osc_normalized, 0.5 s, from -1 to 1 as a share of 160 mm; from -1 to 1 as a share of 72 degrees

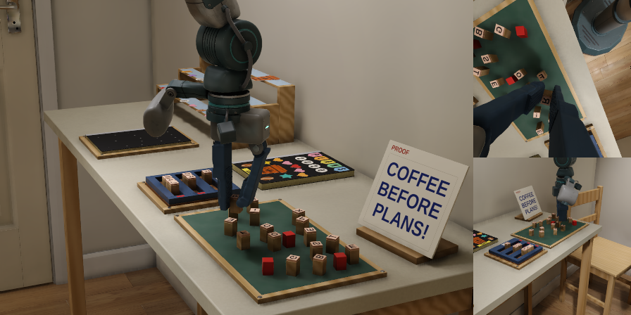R 552 -77 71, 0 -1 -100, -46 89 0, 15. Camera -233 -922 502, 66 69 -30, 73 -69 0

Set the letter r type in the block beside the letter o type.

[0.336, 0.682, 0.007, 0.000, 0.006, -0.768, 0.76]
